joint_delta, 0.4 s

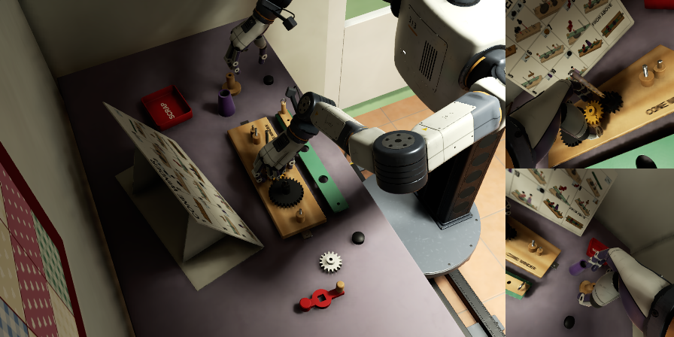R joints 97 75 -92 132 62 -73 62, 473 -274 152, 0 0 -100, 100 -1 0, 56, tips 15 11 125, 24 83 125, 6 82 125, -10 40 66, -21 39 60. L joints 99 19 -115 110 51 -71 104, 525 9 39, 0 0 -100, -100 0 0, 64, tips 15 -7 124, 24 -87 125, 6 -87 125, -10 -41 66, -21 -39 59. Torso joints 619. Base. Camera 867 853 1252, -19 -57 -80, -92 39 -6

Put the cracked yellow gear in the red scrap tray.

R500499500500499500501501t500500500i500500500m500500500r500500500l500500500 L495498499498496497506498t500498500i500503500m500503500r500500500l500500500 B500500500
